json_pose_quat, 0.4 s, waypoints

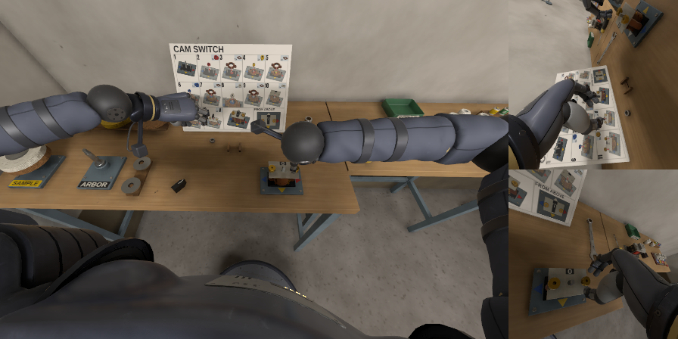R 449 -30 966, 0 0 -100, 95 -31 0, 30, tips 14 24 125, 24 69 125, 6 69 125, -10 40 66, -21 39 60. L 498 300 1011, 56 10 -82, -40 90 -16, 29, tips 15 -24 125, 24 -68 125, 7 -69 125, -10 -40 66, -21 -39 59. Head 14 56. Camera 120 18 1394, 54 13 -83, 24 -97 0
{"right": {"position": [0.449, -0.030, 0.966], "rotation": [0.000, -0.810, -0.586, 0.001], "gripper": 0.030, "thumb": [0.014, 0.024, 0.125], "index": [0.024, 0.069, 0.125], "middle": [0.006, 0.069, 0.125], "ring": [-0.010, 0.040, 0.066], "little": [-0.021, 0.039, 0.060]}, "left": {"position": [0.498, 0.300, 1.011], "rotation": [0.300, -0.221, 0.928, -0.017], "gripper": 0.029, "thumb": [0.015, -0.024, 0.125], "index": [0.024, -0.068, 0.125], "middle": [0.007, -0.069, 0.125], "ring": [-0.010, -0.040, 0.066], "little": [-0.021, -0.039, 0.059]}, "head": [0.242, 0.978]}

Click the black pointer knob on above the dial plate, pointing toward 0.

{"right": {"position": [0.450, -0.031, 0.969], "rotation": [0.000, -0.809, -0.588, -0.001], "index": [0.024, 0.068, 0.125], "little": [-0.021, 0.040, 0.059]}, "left": {"position": [0.494, 0.301, 1.011], "rotation": [0.294, -0.211, 0.932, -0.013], "index": [0.023, -0.069, 0.126], "middle": [0.007, -0.069, 0.126]}, "head": [0.240, 0.978]}
